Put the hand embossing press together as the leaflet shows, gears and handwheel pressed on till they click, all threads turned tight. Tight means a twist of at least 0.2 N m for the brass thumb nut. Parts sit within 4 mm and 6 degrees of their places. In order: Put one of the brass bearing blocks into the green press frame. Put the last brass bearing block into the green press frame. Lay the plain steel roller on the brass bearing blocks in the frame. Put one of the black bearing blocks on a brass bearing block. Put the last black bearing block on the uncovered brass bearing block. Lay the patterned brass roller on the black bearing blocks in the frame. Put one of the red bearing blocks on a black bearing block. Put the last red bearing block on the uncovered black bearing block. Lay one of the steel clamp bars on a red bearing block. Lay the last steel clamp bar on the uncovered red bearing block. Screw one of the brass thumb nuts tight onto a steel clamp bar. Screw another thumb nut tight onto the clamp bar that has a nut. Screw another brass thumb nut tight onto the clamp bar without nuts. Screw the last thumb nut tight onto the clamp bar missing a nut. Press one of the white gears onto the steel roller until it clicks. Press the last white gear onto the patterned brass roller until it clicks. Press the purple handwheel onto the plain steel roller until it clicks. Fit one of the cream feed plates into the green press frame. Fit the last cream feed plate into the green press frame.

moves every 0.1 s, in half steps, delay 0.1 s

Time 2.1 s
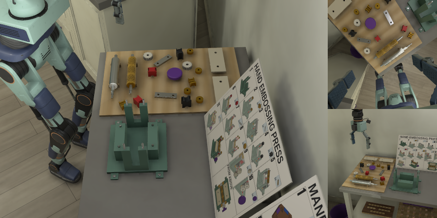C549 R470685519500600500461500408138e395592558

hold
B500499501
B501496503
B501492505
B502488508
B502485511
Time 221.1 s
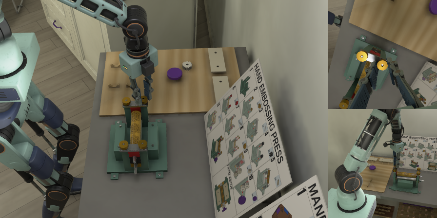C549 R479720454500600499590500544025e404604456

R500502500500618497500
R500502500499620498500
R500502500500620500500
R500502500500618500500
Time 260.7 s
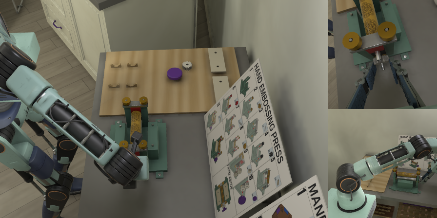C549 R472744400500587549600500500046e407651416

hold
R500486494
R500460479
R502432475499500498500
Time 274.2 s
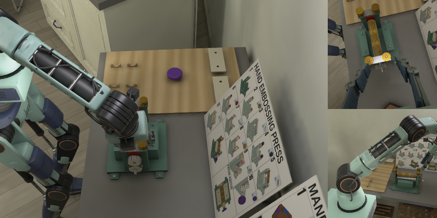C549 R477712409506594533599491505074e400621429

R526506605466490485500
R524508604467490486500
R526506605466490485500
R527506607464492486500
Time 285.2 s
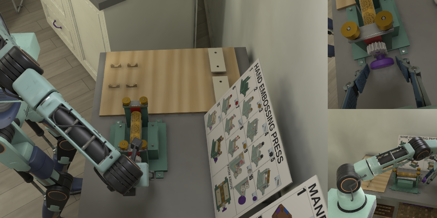C549 R472744396500587549600500500072e411654417

R501486492
R502462477
R500436473
R500414482
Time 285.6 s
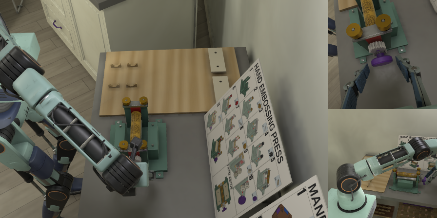C549 R472736392500587549600500500072e411654417

R501400492
R503396500498502501500
R517414522495510504540
R539442554492520507540
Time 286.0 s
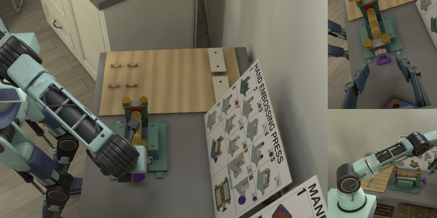C549 R474715393501588548600501497072e411645420

R554472577492526509540
R561490585492528509540
R562498584492530509540
R561500582491530508536
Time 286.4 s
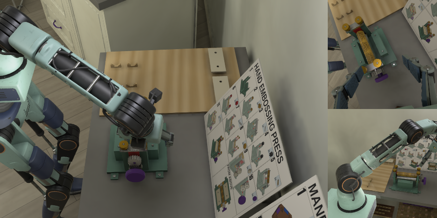C549 R487711410503591542597507476116e413632430

R561502585491530508500
R561500585492530507500
R562500584491530505500
R561502582491530505500
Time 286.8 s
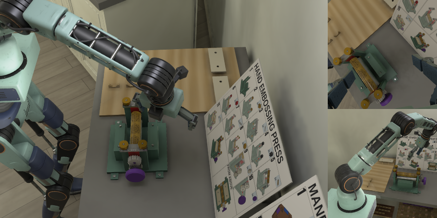C549 R501712429507594534588510454138e418625441

R562500586493532504500
R562502586493532504500
R561500582493530504500
R561502582493530504500
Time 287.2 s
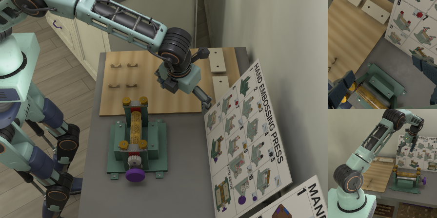C549 R514712448511596527574510434138e425623453

R562502584494532502500
R562502586493532501500
R562500584494532500500
R561502585494532500500
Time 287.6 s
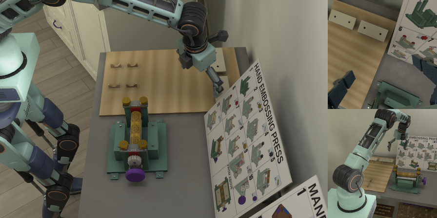C549 R528712466515597519556508417138e433625466

R561508582494532500500
R561516582496532498500
R553536573496532498500
R539564554496530498500
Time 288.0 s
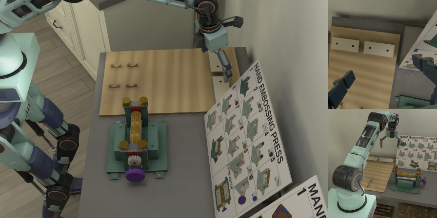C549 R541716484518598511534504406138e442634480

R527586534496530495500
R517598520496532495500
R508594512496530495500
R505582506499524496500
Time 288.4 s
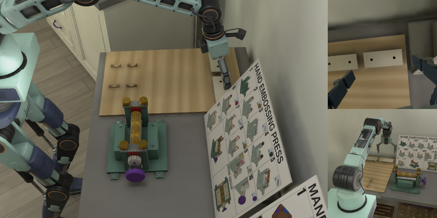C549 R546736489522597503511501401138e446642487

R503566503499518496500
R501552502499512498500
R501530502499508498500
R500512500
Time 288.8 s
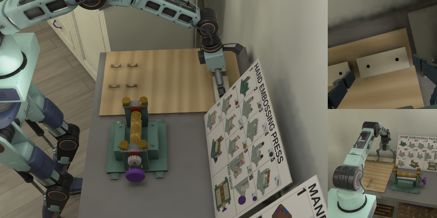C549 R546748490524597500501500400138e448647490

R500502500
hold
hold
R500506500
R500512500
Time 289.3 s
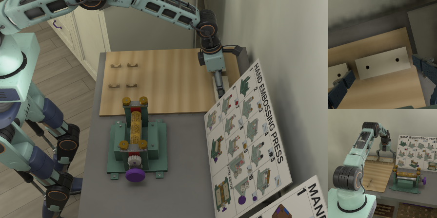C549 R546748490524597500501500400138e448647490

R500516500
R500514500
hold
R500502500
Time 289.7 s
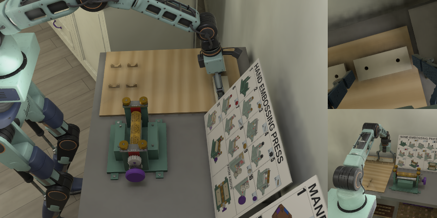C549 R546751490524597500501500400138e448648490

hold
hold
R498506501
R498512501
R500518500
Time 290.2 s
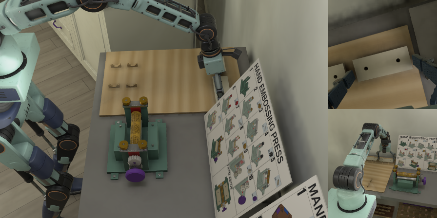C549 R546752490524597500501500400138e449649490

R500518500
R500512500
R500508500
hold
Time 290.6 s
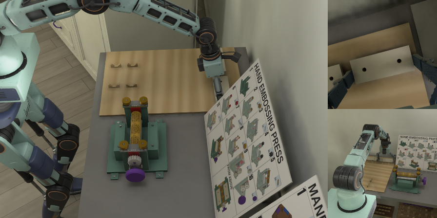C549 R546755490524597500501500400138e449651490

hold
R500500500500500500486
hold
hold
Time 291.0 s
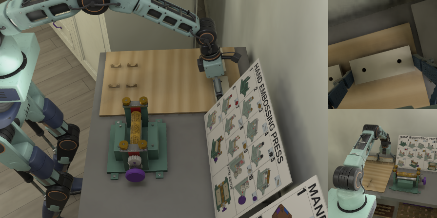C549 R546755490524597500501500400135e449651490

hold
hold
hold
R497472497
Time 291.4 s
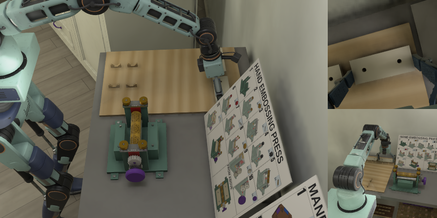C549 R546755490524597500501500400135e449651490

R493444495
R478420487
R459420475
R441428463
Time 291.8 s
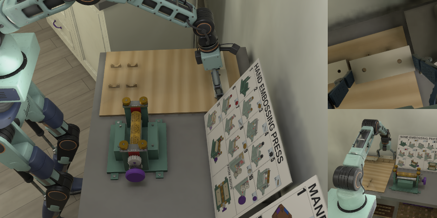C549 R541741487525597500501500400135e444637488

R428442454
R421456452
R418462449
R417464448
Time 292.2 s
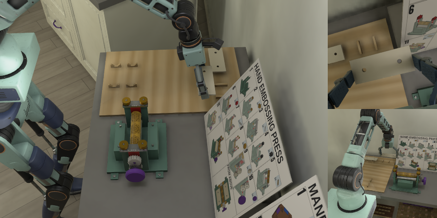C549 R524730477525597500501500400135e431618483

R417464448
R416468446
R416470446
R414474447
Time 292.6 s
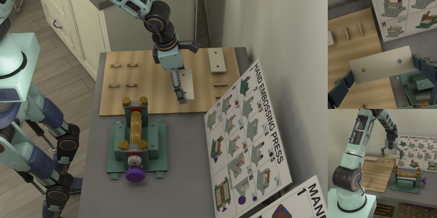C549 R506723465525597500501500400135e417606478

R414480447
R413488446
R413494446
R413498446498500501500
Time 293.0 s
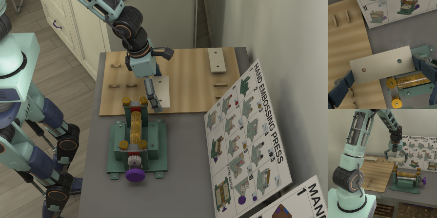C549 R487720454525597500501500400135e403598474

R412500444
R412500444
R414500445
R412500444
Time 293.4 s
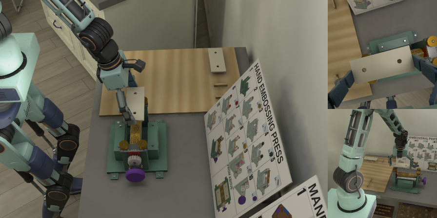C549 R467720442525597500501499400135e391593472

R416504449
R436532460
R458562473
R481574487
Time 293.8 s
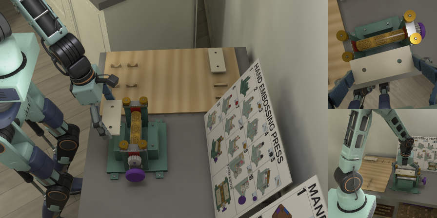C549 R453727433525597500501500400135e388593467

R495568497
R498554501
R501542502
R500520500
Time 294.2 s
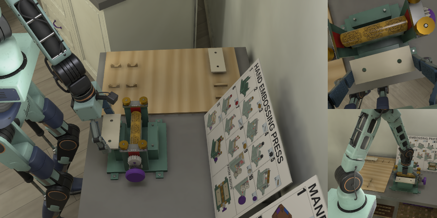C549 R452739432524597499501499400135e395598460

R500506500
hold
hold
R524504500501500502500
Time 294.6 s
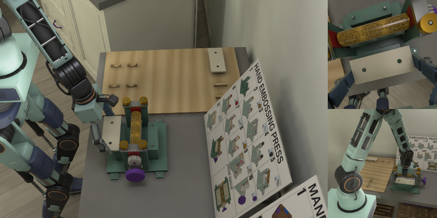C549 R452740432524597499501499400135e395599459

R543508500
R533510501
R511508501
R500510500
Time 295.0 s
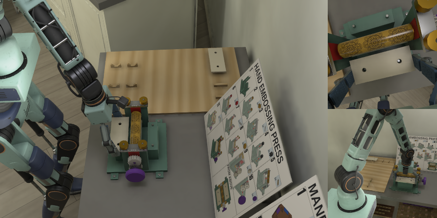C549 R458742432523597500501500400135e400601458

R497514500
R500512500
R500504500
hold
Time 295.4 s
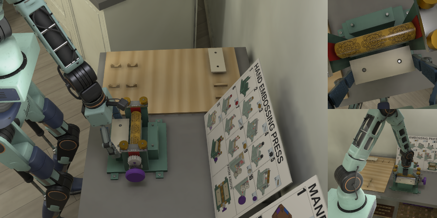C549 R458744432524597500501500400135e401602457

hold
R500502500501500502510
hold
hold
hold
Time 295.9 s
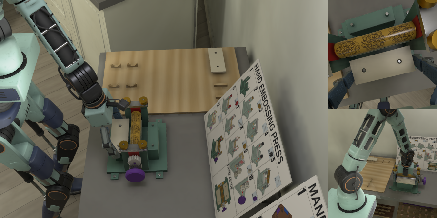C549 R458744432523597501501501400138e401602457

hold
hold
R494472500
R489440499
R489416499
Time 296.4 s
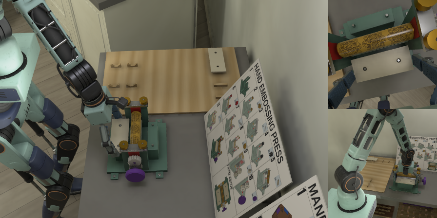C549 R457738432523597501501500400138e397599460

R496404501
R504400505
R513406512
R536434538500500500500
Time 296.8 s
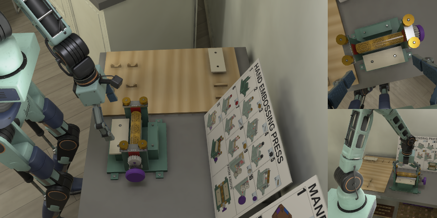C549 R457717434523597500500500400138e386592472

R558468563
R571492578499498498500
R571504578
R571506578500500497500
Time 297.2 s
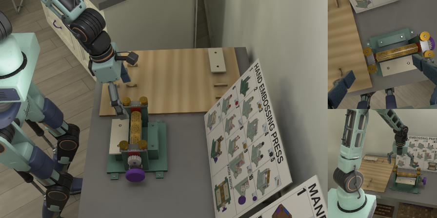C549 R471713449524597500501499400138e390592476

R571508578
R571508578
R571510578502500496500
R570514577
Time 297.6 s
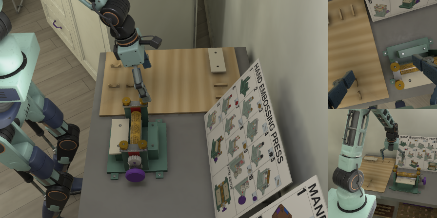C549 R487715466525597500501500400138e400595479

R567516577
R567522577500500497500
R569526575
R566530572
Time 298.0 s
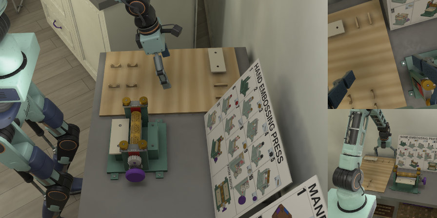C549 R502719483526597500500500400138e412602485

R566534572500500497500
R566536572500500494500
R567536574
R567536574
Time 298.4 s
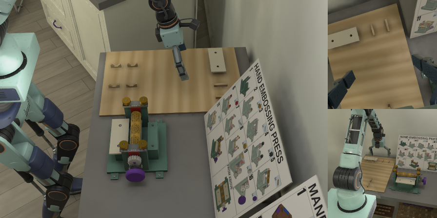C549 R517727499528596500500500400138e425612493

R566536572
R565536574500498497500
R567536574500498494500
R565536571
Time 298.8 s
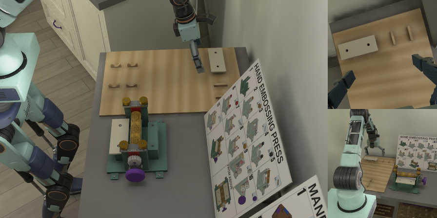C549 R532735515529596500501500400138e436625502

R562536568
R555538560500500497500
R544540547
R526538530
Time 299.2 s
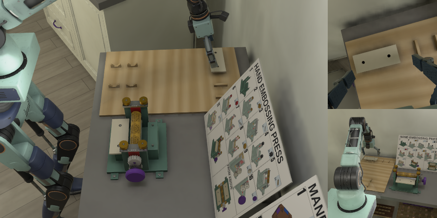C549 R544743528529596500501500400138e444643510

R515534514
R507520505500500497500
hold
hold
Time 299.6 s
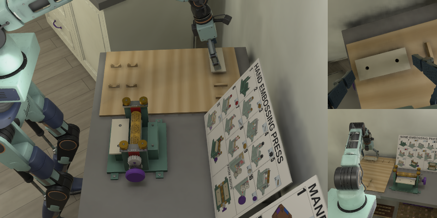C549 R546748530530595500501500400138e445647511

hold
R498506501
R500510503
R500514503
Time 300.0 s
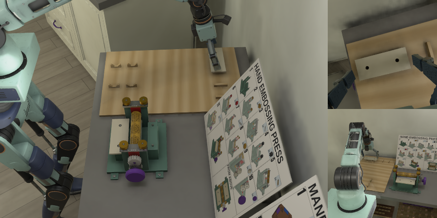C549 R545749530531595500501500400138e445648511

R500514500
hold
R500502500
hold
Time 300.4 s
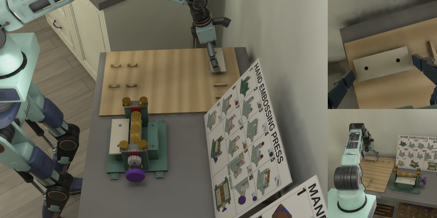C549 R545751530531595500501500400138e446649511

hold
R500506500
R500512500
R500516500
R500516500
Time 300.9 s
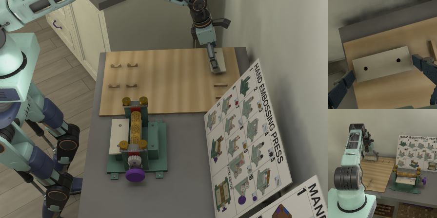C549 R545753530531595500501500400138e446650512

R500512500
R500508500
hold
hold
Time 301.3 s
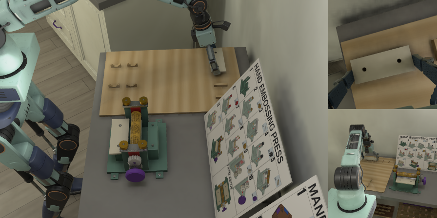C549 R545755530531595500501500400138e447651512

R500500500502500499486
hold
hold
hold
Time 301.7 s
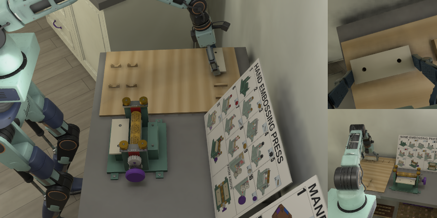C549 R545755530531595501501500400135e446651511

hold
hold
R494474490503514503500
R487448476508530506500
R475438453515550511500
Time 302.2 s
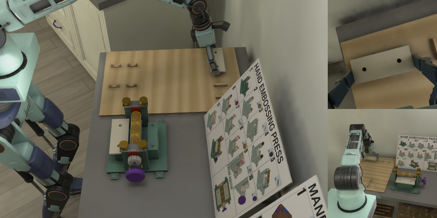C549 R545751529530595500493502400135e445647511

R462446427519568515500
R455456412517576517500
R452462409516578518500
R452468409513578518500
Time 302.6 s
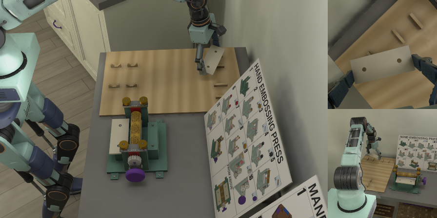C549 R536740513520598500445511417135e442635504

R452468406510580518500
R450468406507580517500
R449466409505578517500
R452466409503578516500
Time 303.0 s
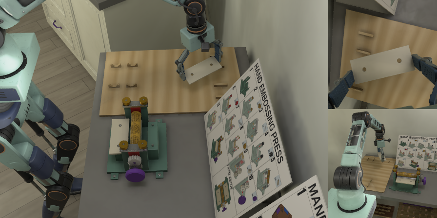C549 R525733493508600500407507465135e439629498

R452468406502580517500
R454468408499580517500
R452468409496580517500
R452468409493578517500
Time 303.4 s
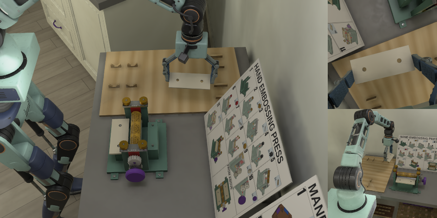C549 R515726473496600500403496525135e437626493

R451468407490578516500
R451474407488578516500
R451480407486578517500
R452490406485576516500
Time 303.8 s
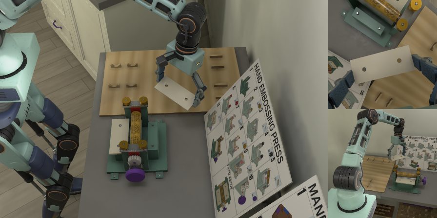C549 R503720453483599499436490576135e438628487

R452502409482576516500
R458528425479574516500
R472556447481566514500
R486574472487540509500
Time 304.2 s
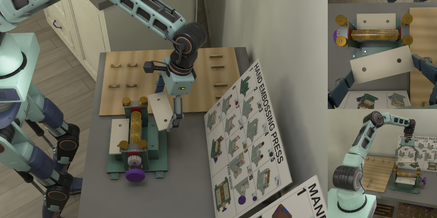C549 R494723435472596500488497599135e443637481

R496576490
R499562498
R500544500
R500524500
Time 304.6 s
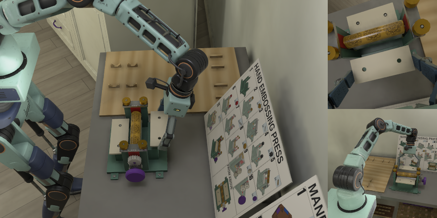C549 R493738433469595499500501600135e446643480

hold
hold
R501498502
hold
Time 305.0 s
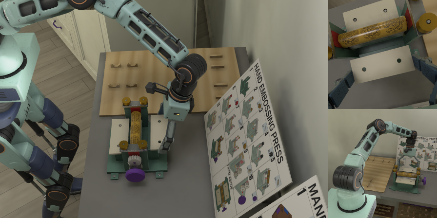C549 R493740433469595499499501600135e446644480

hold
R479504500
R460510500500500497500
R469508501
